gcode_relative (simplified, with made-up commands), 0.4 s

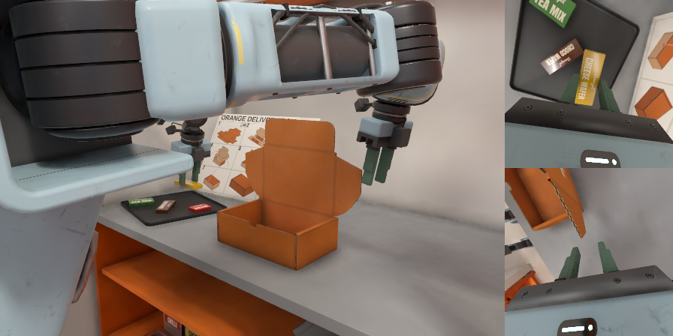R 652 -151 179, -2 18 -98, 100 -9 -4, 34. L 596 430 89, 3 24 -97, 100 -1 3, 35. Base. Camera -78 -561 361, 67 71 -20, 73 -69 -1

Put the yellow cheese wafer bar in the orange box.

T2 G91 G1 X-37.6 Y-81.3 Z17.9 A0.0 B0.2 C0.5 S29.2
